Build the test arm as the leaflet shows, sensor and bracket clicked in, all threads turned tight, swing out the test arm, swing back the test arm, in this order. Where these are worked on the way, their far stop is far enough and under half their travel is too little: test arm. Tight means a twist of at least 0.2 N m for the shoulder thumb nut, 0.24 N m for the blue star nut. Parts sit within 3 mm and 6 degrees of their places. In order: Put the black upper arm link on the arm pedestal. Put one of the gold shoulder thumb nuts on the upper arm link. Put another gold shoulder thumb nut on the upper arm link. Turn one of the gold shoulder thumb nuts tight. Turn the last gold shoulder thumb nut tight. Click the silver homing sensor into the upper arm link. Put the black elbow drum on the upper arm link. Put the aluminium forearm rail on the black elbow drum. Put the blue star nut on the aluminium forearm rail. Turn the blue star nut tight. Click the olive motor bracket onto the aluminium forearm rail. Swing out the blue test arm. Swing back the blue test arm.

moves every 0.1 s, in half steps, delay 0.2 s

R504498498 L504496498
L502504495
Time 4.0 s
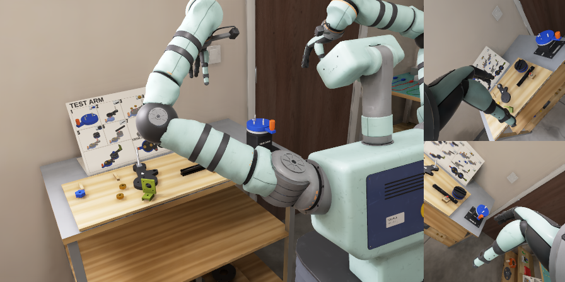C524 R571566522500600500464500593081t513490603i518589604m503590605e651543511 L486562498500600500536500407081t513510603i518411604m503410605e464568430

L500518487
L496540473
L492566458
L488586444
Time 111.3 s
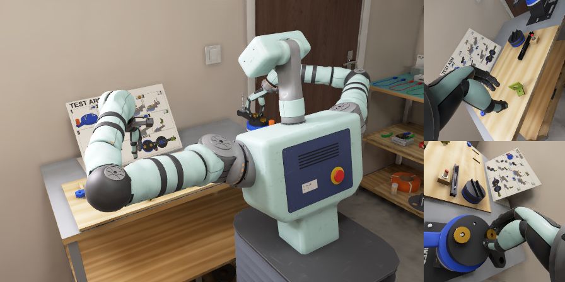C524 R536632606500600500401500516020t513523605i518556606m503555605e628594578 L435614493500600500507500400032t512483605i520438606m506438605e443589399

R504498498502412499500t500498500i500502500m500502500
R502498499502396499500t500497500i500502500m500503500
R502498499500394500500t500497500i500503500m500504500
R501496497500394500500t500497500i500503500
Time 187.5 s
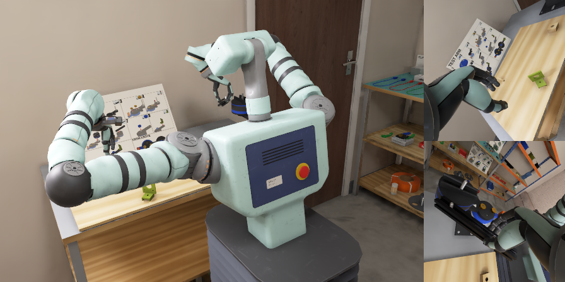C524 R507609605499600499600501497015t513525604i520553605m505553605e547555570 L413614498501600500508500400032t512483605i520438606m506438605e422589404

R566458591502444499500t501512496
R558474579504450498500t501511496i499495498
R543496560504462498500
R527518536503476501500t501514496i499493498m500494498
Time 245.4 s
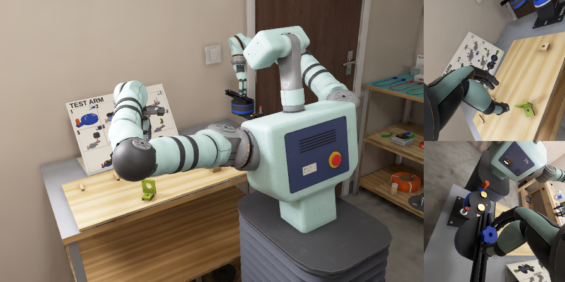C524 R525613627493598517528519406042t513512604i518567605m503567605e575573597 L439614513500600500508500400042t513488605i520434605m505433605e452584418

R509498500504390498500
R509498500502392499500
R508498503502392499500
R506498504502390499500
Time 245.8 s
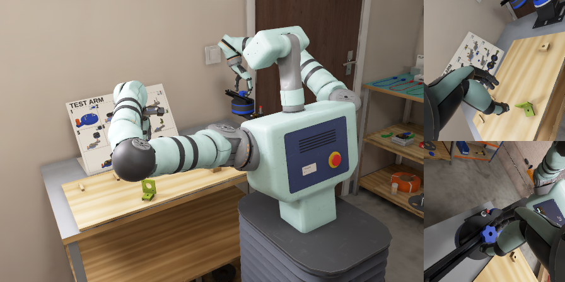C524 R525613627483598509583520448042t513512604i518567605m503567605e571566591 L439614512500600500508500400042t513488605i520434605m505433605e452584418

R503496501502390499500
R501496502503392501500
R501496502501394502500
R503496501500394500500e558496515
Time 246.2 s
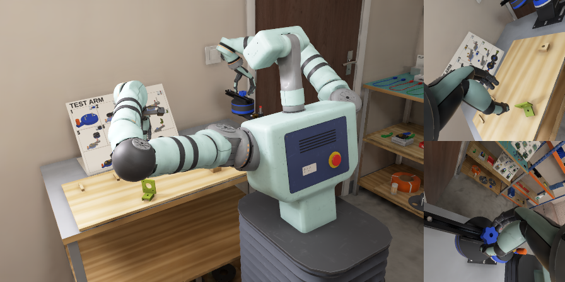C524 R525613628482598494594519527042t513512604i518567605m503567605e579560591 L439614513500600500508500400042t513488605i520434605m505433605e452584418

R501498502500394500500
R501498502501394502500
R500502500499392503500
R500500500499392503500
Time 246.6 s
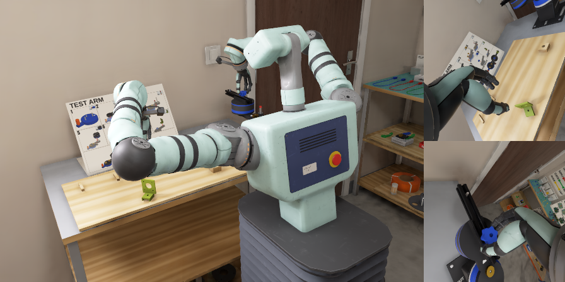C524 R525613628494598482535519592042t513512604i518567605m503567605e592559594 L439614512500600500508500400042t513488605i520434605m505433605e452583418

R502500499500402500500
R504498498501440502500
R504498500499480503500
R502498499
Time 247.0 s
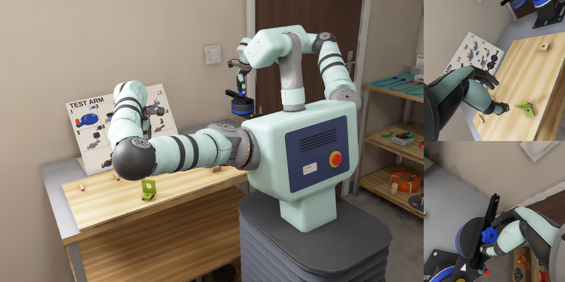C524 R525613628506598482472518594042t513512604i518567605m503567605e603563596 L439614513500600500508500400042t513488605i520434605m505433605e452583418

hold
hold
hold
Rt500505500i500495500m500495500
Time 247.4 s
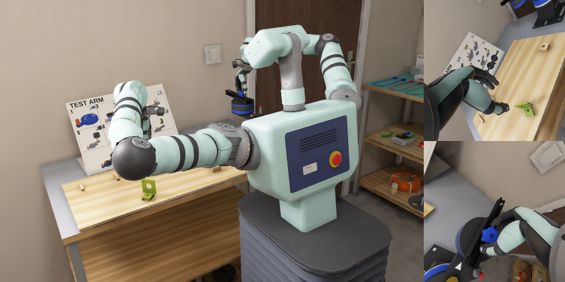C524 R525613628506598482468519593042t513512604i518567605m503567605e603563597 L439614513500600500508500400042t513488605i520434605m505433605e452583418

hold
Rt500505500i500495500m500495500
Rt500504500i500495500m500495500
Rt500504500i500495500m500495500
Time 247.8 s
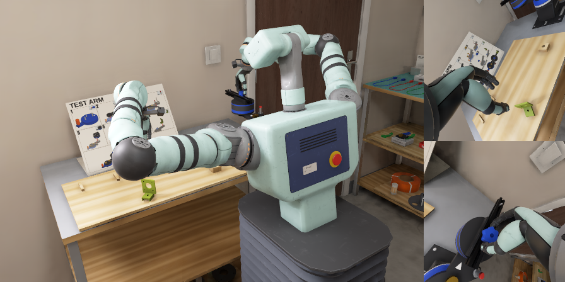C524 R525613628506598482468519593033t513516604i518562605m503562605e603563597 L439614513500600500508500400042t513488605i520434605m505433605e452583418

Rt500504500i501500500m500501500
Rt501514497i500491498m500496499
Rt503528490i499481494m500490496
Rt505537483i499474490m501485495
Rt505533485i499476491m501487495
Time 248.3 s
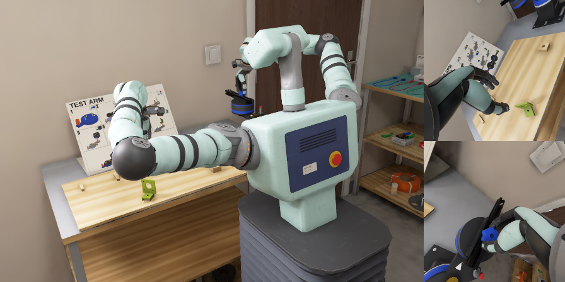C524 R525613628506598482468519593027t512520604i518560605m503560605e604563597 L439614513500600500508500400042t513488605i520434605m505433605e452583418

R504498498500524500500t504532486m501486495
R504498500497568499500t504528489i497480493m500488496
R504498500497600499500t503522493i499484496m500491498
R505498498500610500500t502517495i500488497m499493498
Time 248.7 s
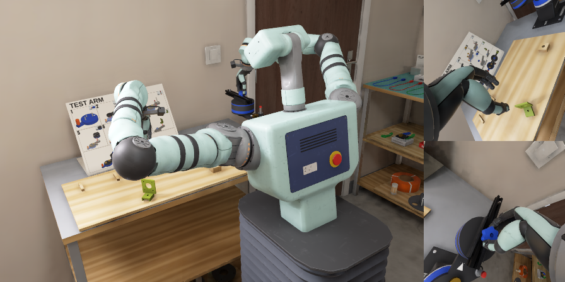C524 R525613628499598480501520598025t513521604i517558605m504559605e600562596 L439614513500600500508500400042t513488605i520434605m505433605e452583418

R505498498500610500500t502513497i500491498m500495499
R505498498499610498500t502509498i500493499m500496499
R505498496499610498500t502507498i500495499m500497499
R505498496500610500500t501506498
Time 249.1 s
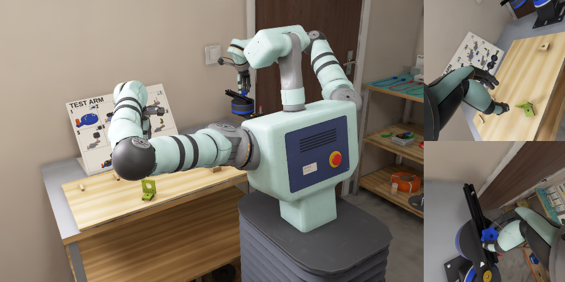C524 R525613628486598486567520572027t512520605i518559605m504559605e587559593 L439614513500600500508500400042t513488605i520434605m505433605e452583418

R505498496500608500500t502509498i499494498m500496499
R502498495499608498500t502515497i499490498m500494499
R502498495500610500500t504524493i499485496m500491498
R502498495500610500500t504529489i499481494m500489496
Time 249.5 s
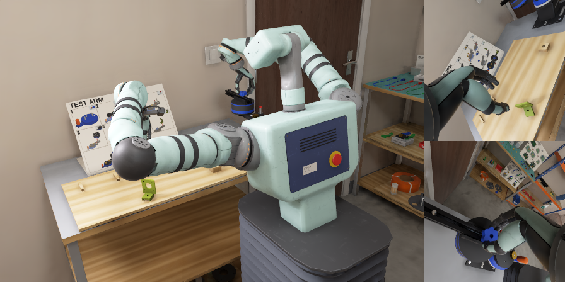C524 R526613628481598502598519489027t512520604i517559605m503560605e575562591 L439614513500600500508500400042t513488605i520434605m505433605e452583418

R500500496498610501500t504526490
R500500496498610501500t503523493i500484495m500491497
R501498497500608500500t502519494i501486496m500492497
R499498498501610502500t501516495i501488497m500494498e534542537
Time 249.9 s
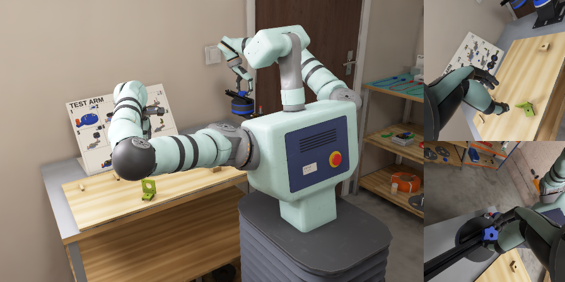C524 R525614627487598514565519427025t513521604i517558605m503559605e571569593 L439614512500600500508500400042t513488605i520434605m505433605e452583418

R500500500501610502500t501512497i500491498m501495499
R503500501499610503500t502509498i499494498m501497499
R503500501499610503500t503507499i499495499m501498500
R503498501499610503500t503507499
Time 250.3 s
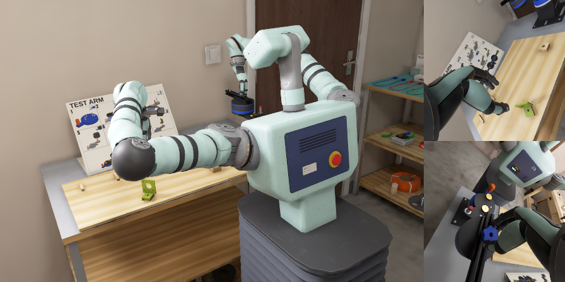C524 R525614627503598519490520402025t511520604i518558605m503558605e581577601 L439614513500600500508500400042t513488605i520434605m505433605e452583418

R503498501499610503500t504511497i499493498m500496499
R503498501499610503500t504516496i499491498m500495499
R503498501501610502500t504515496
R504498500501610502500t504518495i500489497m500494498
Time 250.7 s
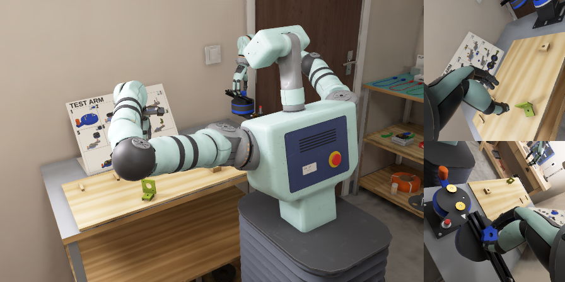C524 R525614628516598511421520442025t512520604i517558605m503558605e597583605 L439614513500600500508500400042t513488605i520434605m505433605e452584418

R504498500499610503500t504517495
R503498501499610503500t504516496
R502498499501584502500i499490497m501495499
R503498497501540502500t505515496
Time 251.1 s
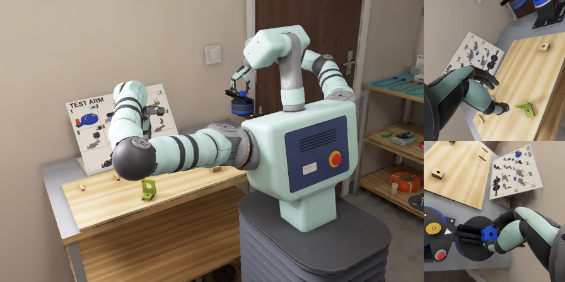C524 R525614628518598494406519527024t512521604i518557605m503557605e607584605 L440614513500600500508500400042t513488605i520434605m505433605e452584418

Rt505514496i499491498m501496499
R501498497t505513497
Ri500491498
Rt502507499i500496499m500498500
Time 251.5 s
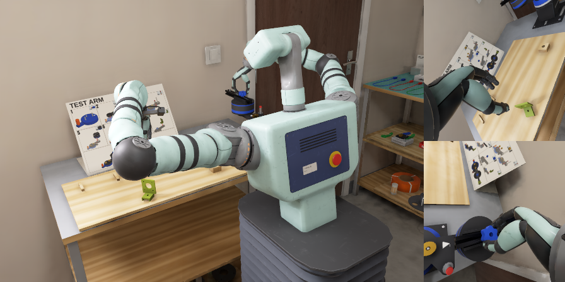C524 R525614628517598492409519536025t512521604i517558605m503558605e608584605 L440614513500600500508500400042t513488605i520434605m505433605e452584418

Rt499500500i499500500m500500501
R503498497502496499500t499499500i500501500m500501500
R503498497502494499500t500499500i500502500m500502500
R503496497500470500500t500498500i500502500m500502500
R502496495500428500500t500497500i500502500m500503500
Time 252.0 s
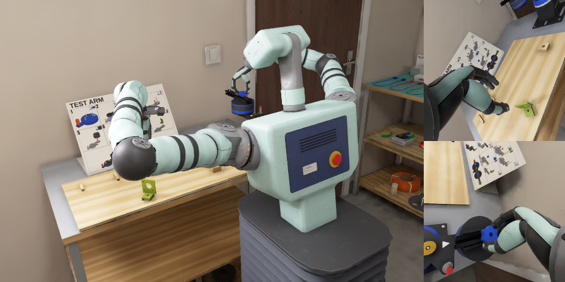C524 R525614628518598494407519532029t512519604i518560605m503560605e608584605 L439614513500600500508500400042t513488605i520434605m505433605e452584418

R502494495500400500500t501494500i500507500m500507500
R503494497500392500500i500507500m501507499
R505494496500390500500t501496500m501504500
R505496496500392500500i500501500
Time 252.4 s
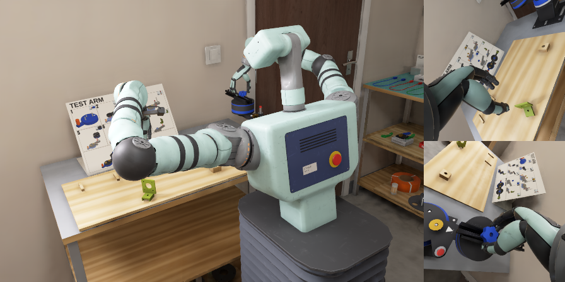C524 R525613628518598505406519470040t512514604i517567605m503566605e602584605 L439614513500600500508500400042t513488605i520434605m505433605e452584418

R503496497501392502500i500499500
R503498497503390501500i500498500
R505498498502390499500
R505496498502392499500
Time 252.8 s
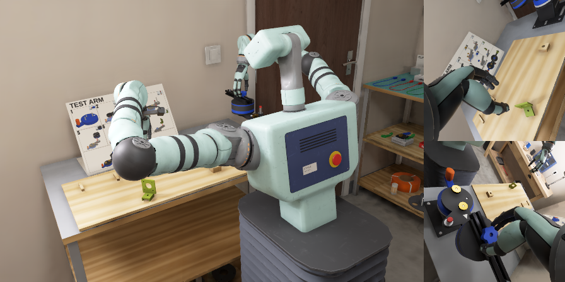C524 R525613628505598518468518407043t513512604i517567605m504567606e588580603 L439614513500600500508500400042t513488605i520434605m505433605e452583418

R505496498502392499500
R506498499504392498500
R506498499504392498500
R507496501504390498500
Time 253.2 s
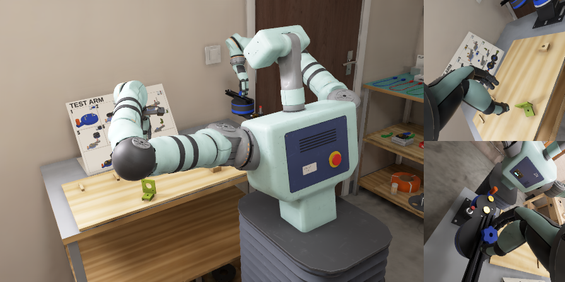C524 R525613628490598516546519413042t513512604i517567605m504567606e574572596 L439614513500600500508500400042t513488605i520434605m505433605e452583418

R509496500502390499500
R510498502502392499500
R506498504502392499500
R503498503502392499500
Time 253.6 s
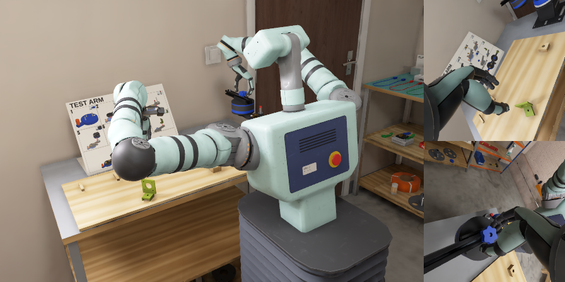C524 R525613628481598506592520466042t513512604i517567605m504567606e572565591 L439614512500600500508500400042t513488605i520434605m505433605e452583418

R503498501502392499500
R503496501503392501500e551486510
R501496502501392502500
R501498502500392500500
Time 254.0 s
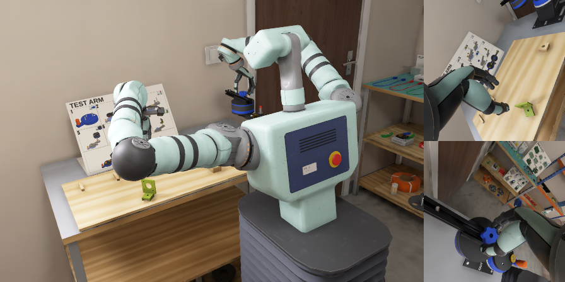C524 R525613628484598490582519554042t513512604i517567605m504567606e581560591 L439614512500600500508500400042t513488605i520434605m505433605e452583418

R501498502500394500500
R500498500501394502500
R502500499499394503500
R502500499498394501500
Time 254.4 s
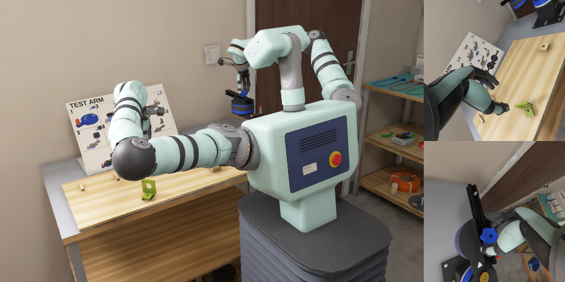C524 R525613628496598482525519595042t513512604i517567605m504567606e594560594 L439614513500600500508500400042t513488605i520434605m505433605e452583418

R502500499501418502500
R502498499499462503500
R503498501498492501500
hold
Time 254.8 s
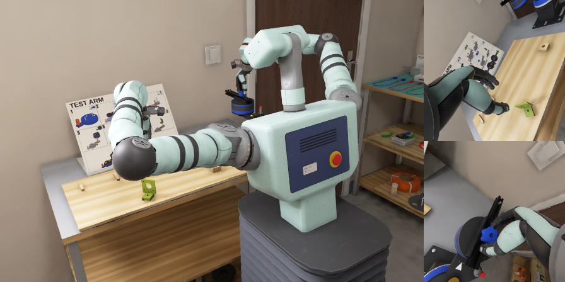C524 R525614628506598482469519593042t513512604i517567605m504567606e603563596 L440614513500600500508500400042t513488605i520434605m505433605e452583418

hold
Rt500505500i500495500m500495500
hold
Rt500505500i500495500m500494500
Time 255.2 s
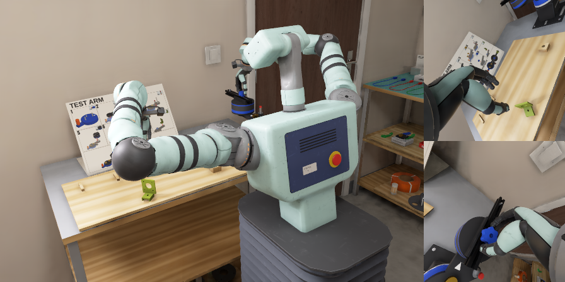C524 R525614628506598482469519593041t513513604i517566605m504566606e603563596 L439614513500600500508500400042t513488605i520434605m505433605e452583418

Rt500504500i500494500m500494500
Rt500504500
Rt500504500
Rt501514497i500491498m500495498
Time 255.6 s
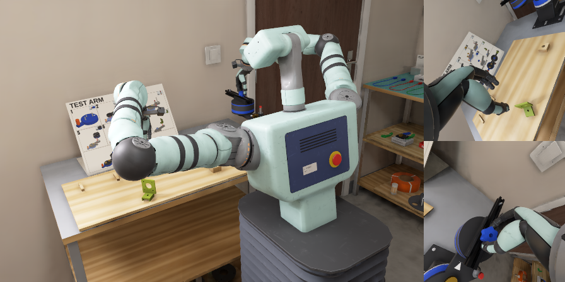C524 R525614628506598482469519593029t513518605i517559606m504559606e603563596 L439614513500600500508500400042t513488605i520434605m505433605e452583418

Rt503528490i500481494m500490496
R503498497500524500500t503532487i500479492m500489495
R504496498500568500500t502527490i499482493m500491496
R504496498498598501500t503522493i499485495m500492498
R501496497500608500500t505518495i498489497m500497500
